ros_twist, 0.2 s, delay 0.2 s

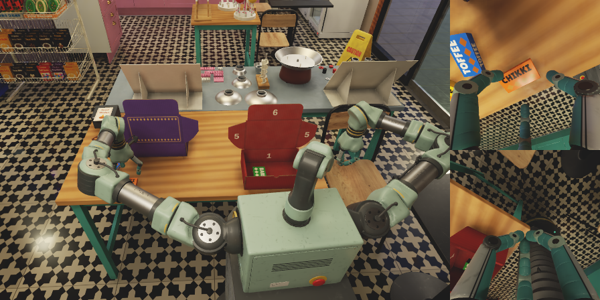R 418 -355 135, -1 0 -100, -100 0 1, 4, tips 0 -10 147, 9 5 146, -8 5 147. L 505 534 78, 0 0 -100, -8 -100 0, 81, tips 0 49 146, 42 -24 147, -41 -24 147. Base. Camera -390 232 985, 73 -9 -67, -11 -99 1

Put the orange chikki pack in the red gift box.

right_twist: {linear: {x: 0.000, y: 0.000, z: 0.000}, angular: {x: 0.00, y: 0.00, z: 0.00}}
right_gripper: {position: 0.004}
right_thumb: {thumb_x: 0.000, thumb_y: 0.000, thumb_z: 0.000}
right_index: {index_x: 0.000, index_y: 0.000, index_z: 0.000}
right_middle: {middle_x: 0.000, middle_y: 0.000, middle_z: 0.000}
left_twist: {linear: {x: 0.000, y: 0.002, z: -0.093}, angular: {x: 0.00, y: 0.00, z: 0.00}}
left_gripper: {position: 0.081}
left_thumb: {thumb_x: 0.000, thumb_y: 0.000, thumb_z: 0.000}
left_index: {index_x: 0.000, index_y: 0.000, index_z: 0.000}
left_middle: {middle_x: 0.000, middle_y: 0.000, middle_z: 0.000}
cmd_vel: {linear: {x: 0.000, y: 0.000}, angular: {z: 0.00}}
